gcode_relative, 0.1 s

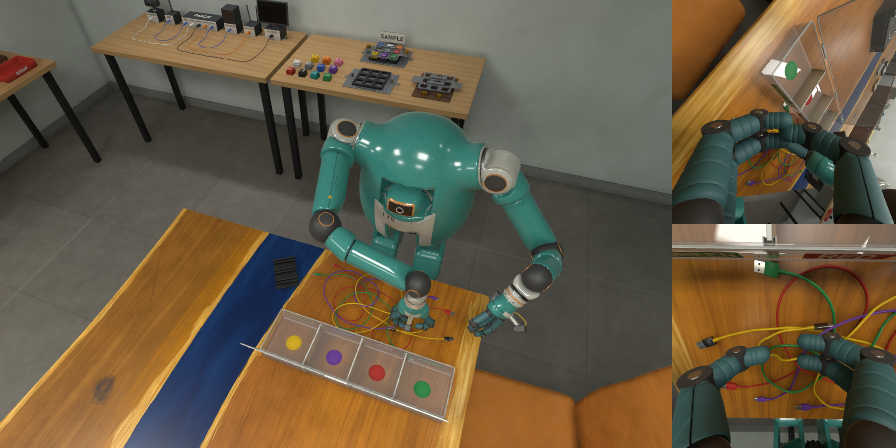R 400 114 813, -1 1 -100, 7 -100 -1, 26, tips 0 -23 129, 12 21 131, -12 21 131. L 419 283 916, 48 -47 -74, 52 -53 67, 0, tips 0 4 124, 12 -1 127, -12 -1 127. Base. Camera 1056 182 2017, -60 -28 -75, -37 93 -4

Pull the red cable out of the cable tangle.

T1 G91 G1 X2.1 Y-3.2 Z1.4 A0.1 B-0.1 C-9.8 S26.8
T2 M100 (thumb) 0.0 2.4 1.3
T2 M100 (index) 0.0 -2.3 1.3
T2 M100 (middle) 0.0 -2.3 1.3
